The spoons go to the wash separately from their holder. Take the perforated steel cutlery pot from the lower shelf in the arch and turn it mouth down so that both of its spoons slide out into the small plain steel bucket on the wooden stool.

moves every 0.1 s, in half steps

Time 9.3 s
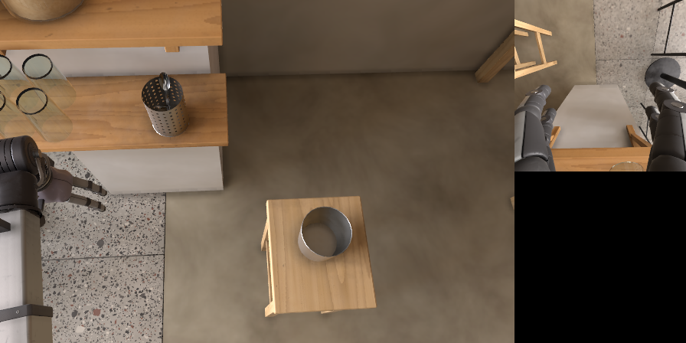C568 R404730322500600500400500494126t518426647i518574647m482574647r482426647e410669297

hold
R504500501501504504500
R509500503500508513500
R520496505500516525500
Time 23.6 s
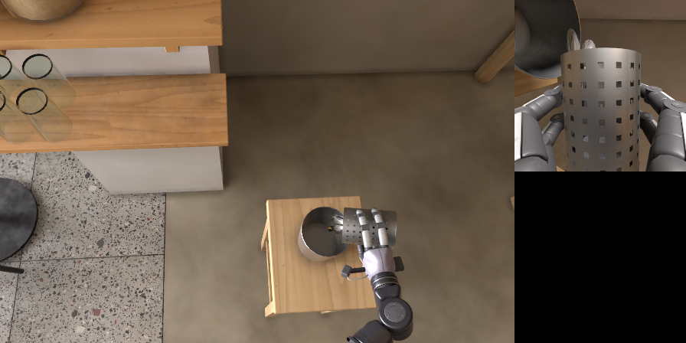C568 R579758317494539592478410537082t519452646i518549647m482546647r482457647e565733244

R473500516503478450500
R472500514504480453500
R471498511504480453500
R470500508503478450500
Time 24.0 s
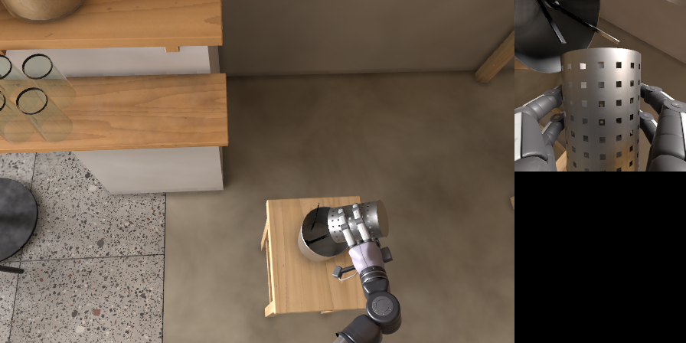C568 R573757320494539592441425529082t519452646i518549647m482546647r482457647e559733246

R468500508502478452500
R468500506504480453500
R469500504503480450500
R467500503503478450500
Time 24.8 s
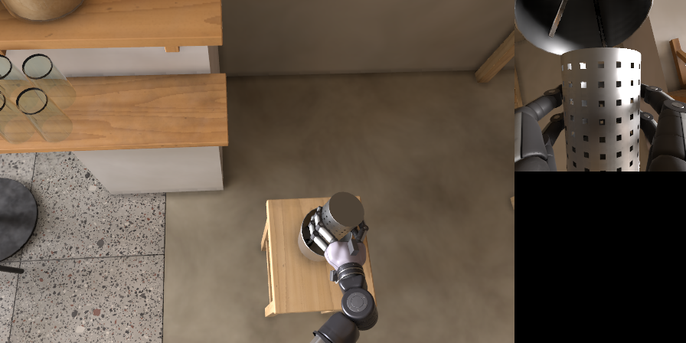C568 R560757322494539592401484500082t519452646i518549647m482546647r482457647e547733247

R484500499502488471500
R489500500500492481500
R496500501501496492500
hold
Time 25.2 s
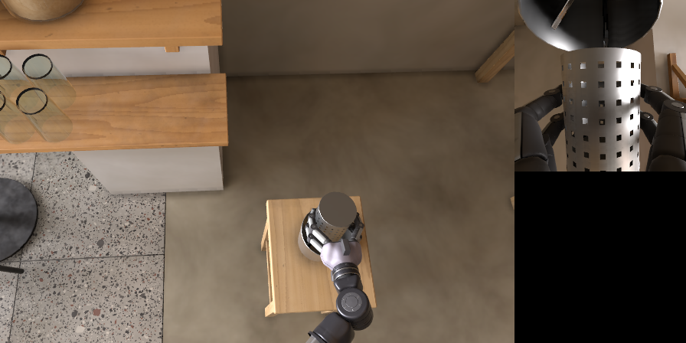C568 R558757321494539592400496495082t519452646i518549647m482546647r482457647e545733247

R500500500500500500500
R500500500
R498498499
R491494501501504509500
R482490504504508518500
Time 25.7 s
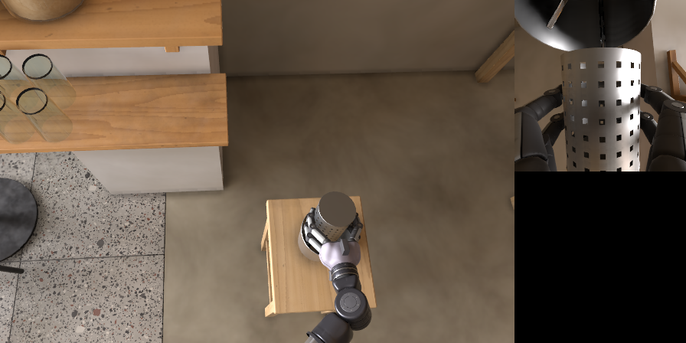C568 R557757322494538592400492497082t519452646i518549647m482546647r482457647e544733247

R466484505506512532500
R456480506508514543500
R444474508509516552500
R435470509511518559500
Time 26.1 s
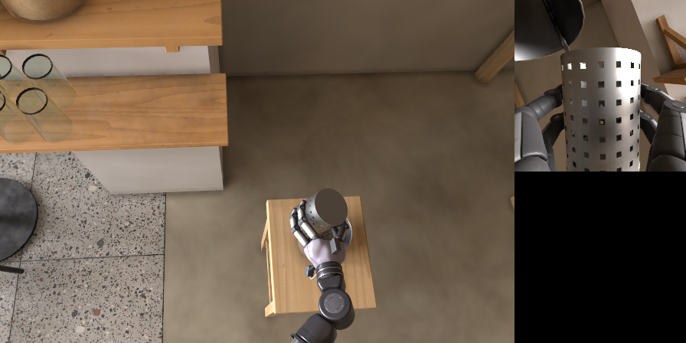C568 R546752324493530595409459506082t519452646i518549647m482546647r482457647e536733246

R433468510512516562500
R433466510512514563500
R433466510512514563500
R431466510512512563500
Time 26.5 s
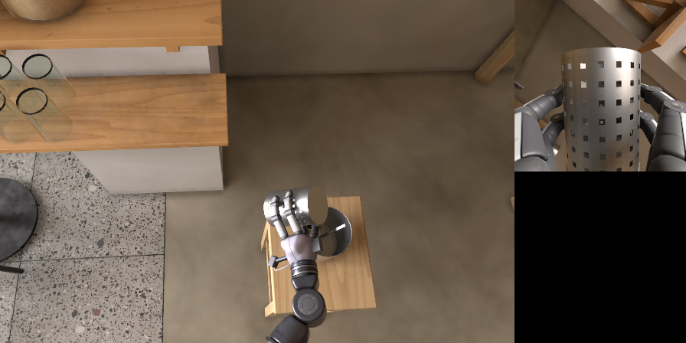C568 R531744326492518598440421510082t519452646i518549647m482546647r482457647e523733245

R430466512511508565500
R430468512511506565500
R428466511512504563500
R430466512512502563500
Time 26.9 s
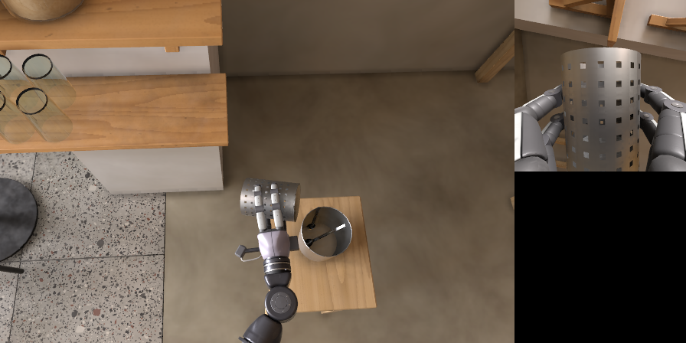C568 R516737328491506599485401504082t519452646i518549647m482546646r482457647e510733246

R428466511512500563500
R424464512512498563500
R421464513511494565500
R423466514511492565500
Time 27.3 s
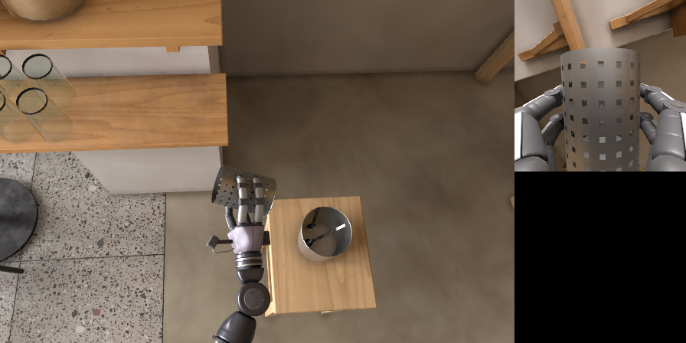C568 R499729331489493599534406497082t519452646i518549647m482546646r482457647e497733247

R420464512510492563500
R415462513510490563500
R414462517510486563500
R416464524511484561500
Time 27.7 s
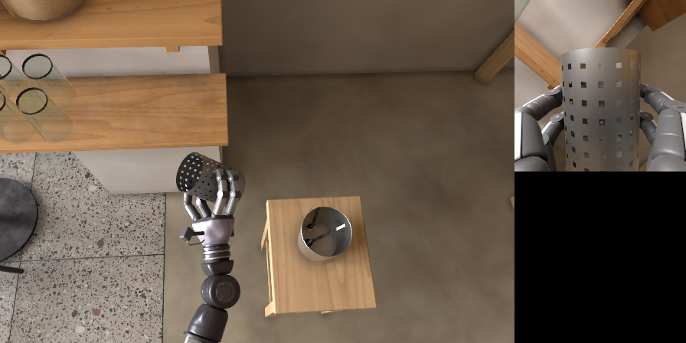C568 R481721335487480597574433496082t519452646i518549647m482546646r482457647e483733250

R413464531510484563500
R415466542508482562500
R419468563508480562500
R429472583506482557500
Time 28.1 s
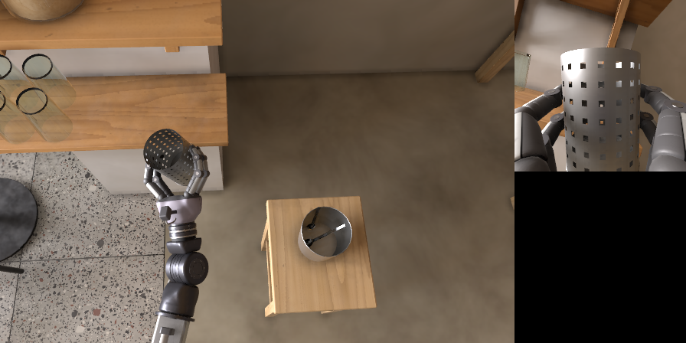C568 R462714346487468594597475505082t519452646i518549647m482546646r482457647e468733261

R452482602503488541500
R471492615500492530500
R486502607497494520500
R494508585494498513500
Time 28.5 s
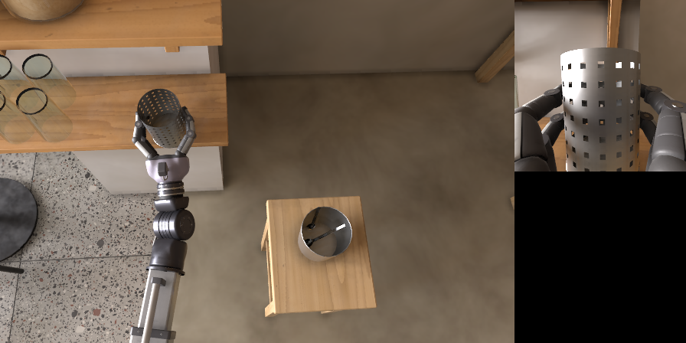C568 R456713369489466594599496511082t519452646i518549647m482546646r482457647e461733284

R497514563491498507500
R496518541490498505500
R499518521490500503500
R499518510489500500500
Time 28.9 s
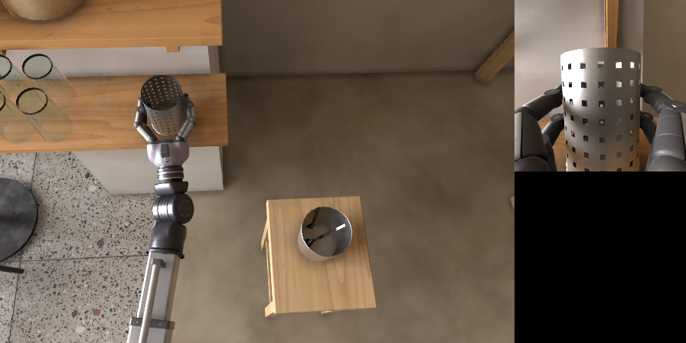C568 R456717377489473596599500511082t519452646i518549647m482546646r482457647e460733294

R501514504
R499504502
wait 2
R500504500t500520499i500471497m500469496r500528495
R500504500498500499500t500507500i500490500m500489500r500510499
